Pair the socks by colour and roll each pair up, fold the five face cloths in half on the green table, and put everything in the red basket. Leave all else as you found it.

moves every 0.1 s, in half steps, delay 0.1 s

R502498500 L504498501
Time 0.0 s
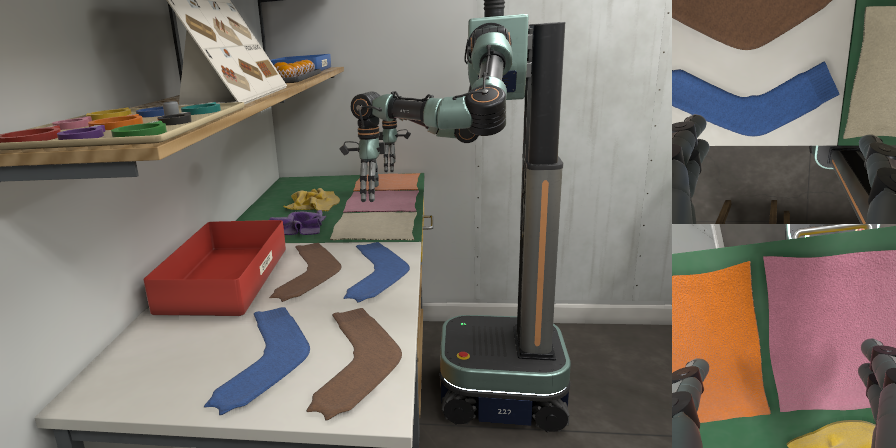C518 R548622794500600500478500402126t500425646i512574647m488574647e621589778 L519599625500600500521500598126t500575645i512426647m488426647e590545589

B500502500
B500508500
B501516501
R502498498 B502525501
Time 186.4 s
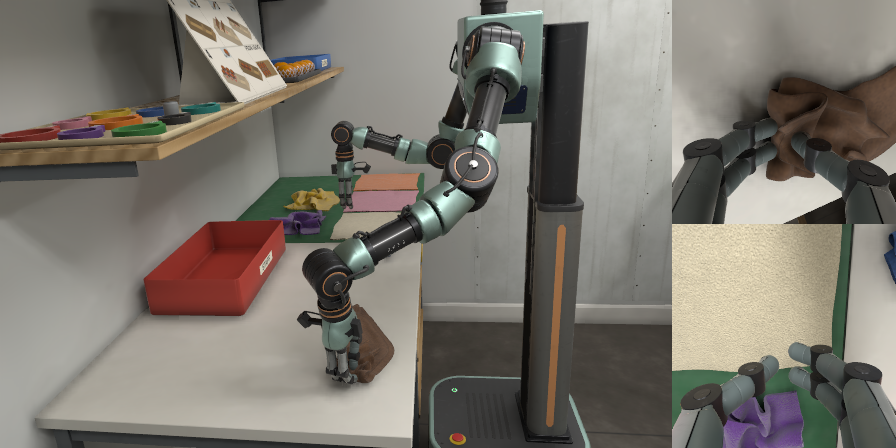C518 R501627685500600500483500401008t500487645i512512647m488511646e578586673 L497648477511597522543475587011t500515646i512486647m488487647e558562496

L505500505507500497500t500493499i500507499m500507499
L503500505505500497500t500493499i500507499m500507499
Lt500499499i500506499m500507499
Li500507499m500507499
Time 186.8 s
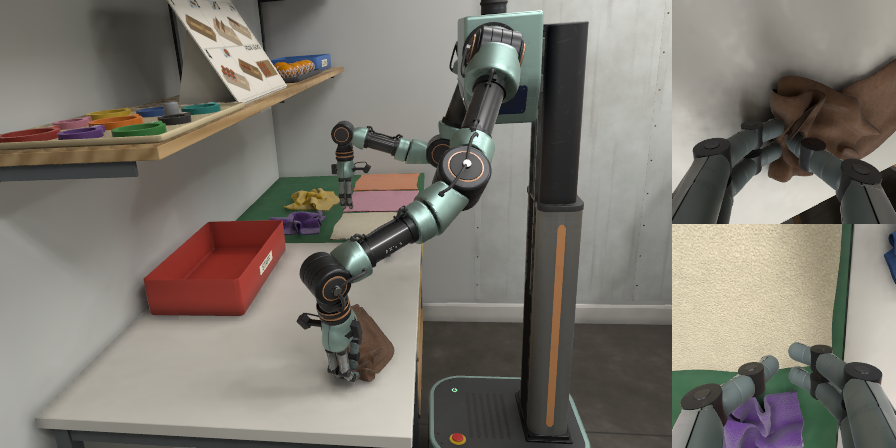C518 R501627685500600500483500401008t500487645i512512647m488511646e578586673 L498648478513595527542470585002t500511646i512492647m488491647e555562497

Li500507499m500508499
Lt500492498i500503498m500504498
Lt500488496i500505497m500505496
Lt500486495i500506496m500507495
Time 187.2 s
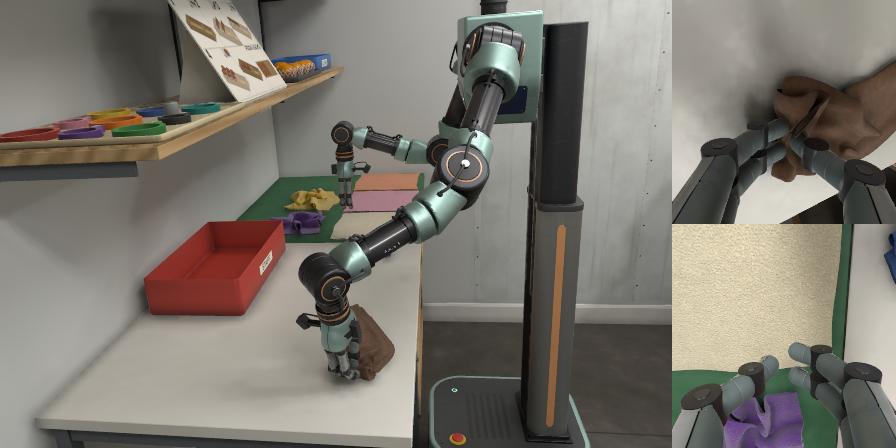C518 R501627685500600500483500401008t500487645i512512647m488511646e578586673 L497648478514595528542469585001t500513646i512496648m488495648e554562497

Lm500508496
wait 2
L502496500498500502500
L502490500493498503500
L504482501487498506500
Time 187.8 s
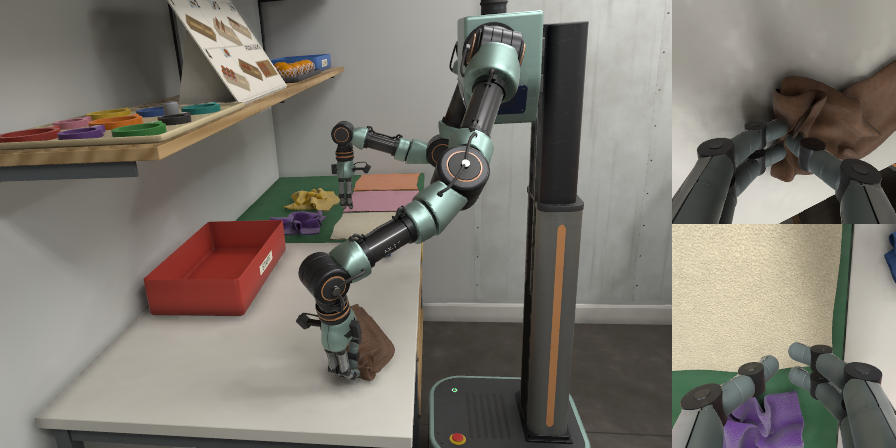C518 R501627685500600500483500401008t500487645i512512647m488511646e578586673 L497647478514595527542469585000t500510646i512495647m488495647e555562497

L504474501482498509500
L504470503477496512500
L503466505473496514500
L505470509473496514500
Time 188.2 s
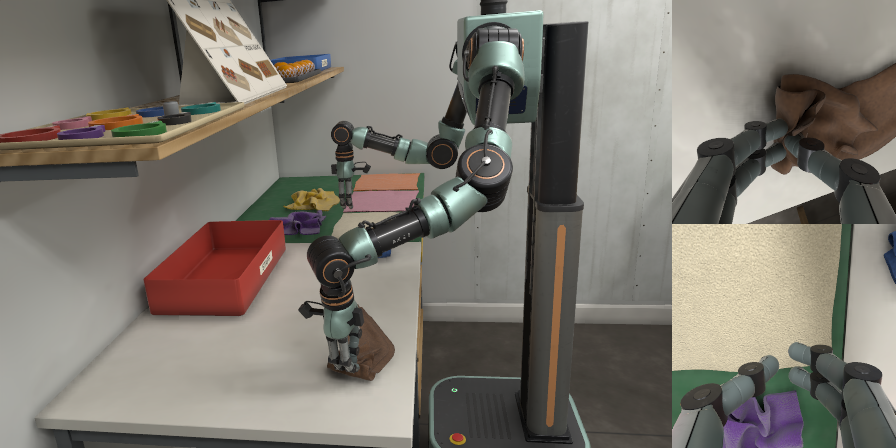C518 R501627685500600500483500401008t500487645i512512647m488511646e578586673 L498643478507599515542483589000t500509646i512495647m488495646e566560491

L505474509471496513500
L506478511472496511500
L507480516474496512500
L509482520471496513500
